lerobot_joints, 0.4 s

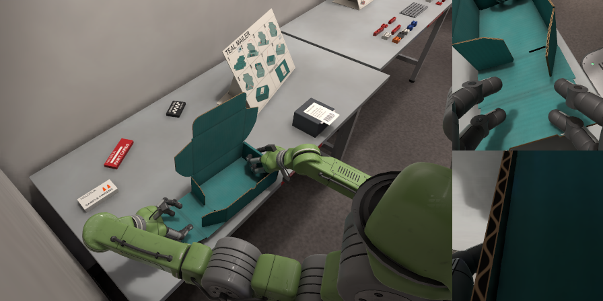R joints -13 -24 29 95 -1 -60 -53, 560 -142 37, 78 -5 -63, 6 100 -1, 4, tips 18 -9 145, 18 11 142, -18 8 143, -18 -11 146. L joints 23 14 52 23 99 -140 15, 544 215 89, -4 -75 -66, -92 29 -26, 51, tips 18 34 147, 18 -33 146, -18 -31 146, -18 31 147. Torso joints 766. Base. Camera 103 462 893, 48 -48 -73, -73 -68 -2
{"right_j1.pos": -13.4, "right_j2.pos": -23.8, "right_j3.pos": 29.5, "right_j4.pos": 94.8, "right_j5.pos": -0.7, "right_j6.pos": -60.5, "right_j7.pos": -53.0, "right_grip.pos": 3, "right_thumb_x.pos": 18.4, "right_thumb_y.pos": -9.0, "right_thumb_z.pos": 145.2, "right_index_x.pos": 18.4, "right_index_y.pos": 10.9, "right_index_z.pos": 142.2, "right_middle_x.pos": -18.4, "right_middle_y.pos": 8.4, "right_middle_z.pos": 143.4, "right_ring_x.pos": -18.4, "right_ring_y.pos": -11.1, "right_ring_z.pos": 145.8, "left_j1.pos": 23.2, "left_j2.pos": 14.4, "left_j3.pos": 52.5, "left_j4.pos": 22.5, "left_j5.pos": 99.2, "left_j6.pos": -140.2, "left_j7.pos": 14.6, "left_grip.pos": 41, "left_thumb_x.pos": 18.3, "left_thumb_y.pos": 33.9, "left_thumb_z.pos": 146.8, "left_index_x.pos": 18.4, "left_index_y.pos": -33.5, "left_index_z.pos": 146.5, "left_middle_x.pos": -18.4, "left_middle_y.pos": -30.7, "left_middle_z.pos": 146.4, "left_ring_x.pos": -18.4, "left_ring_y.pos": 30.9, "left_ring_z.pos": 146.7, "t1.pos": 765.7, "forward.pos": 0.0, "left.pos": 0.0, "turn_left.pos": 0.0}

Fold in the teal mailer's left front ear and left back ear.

{"right_j1.pos": -13.3, "right_j2.pos": -23.8, "right_j3.pos": 29.5, "right_j4.pos": 94.7, "right_j5.pos": -0.7, "right_j6.pos": -60.6, "right_j7.pos": -53.0, "right_grip.pos": 0, "right_thumb_x.pos": 18.6, "right_thumb_y.pos": 5.0, "right_thumb_z.pos": 137.8, "right_index_x.pos": 18.4, "right_index_y.pos": -2.1, "right_index_z.pos": 136.2, "right_middle_x.pos": -18.4, "right_middle_y.pos": -11.4, "right_middle_z.pos": 132.6, "right_ring_x.pos": -18.4, "right_ring_y.pos": 11.2, "right_ring_z.pos": 134.7, "left_j1.pos": 23.2, "left_j2.pos": 14.4, "left_j3.pos": 52.5, "left_j4.pos": 22.4, "left_j5.pos": 99.2, "left_j6.pos": -140.2, "left_j7.pos": 14.7, "left_grip.pos": 28, "left_thumb_x.pos": 18.3, "left_thumb_y.pos": 25.8, "left_thumb_z.pos": 146.9, "left_index_x.pos": 18.4, "left_index_y.pos": -25.4, "left_index_z.pos": 146.6, "left_middle_x.pos": -18.4, "left_middle_y.pos": -23.5, "left_middle_z.pos": 146.5, "left_ring_x.pos": -18.4, "left_ring_y.pos": 23.9, "left_ring_z.pos": 146.7, "t1.pos": 765.4, "forward.pos": 0.1, "left.pos": 0.1, "turn_left.pos": 0.0}
